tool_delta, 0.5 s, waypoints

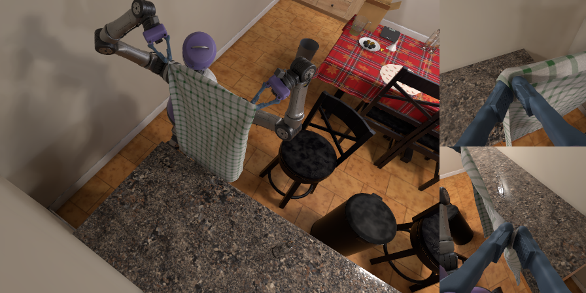R -133 690 834, 48 43 -76, -87 31 -38, 2. L 201 688 623, -76 44 -48, -61 -23 76, 2. Camera 1249, 9 84 54, 99 -11 0

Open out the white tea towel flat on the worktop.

R500500500500500500498 L500500500500500500498
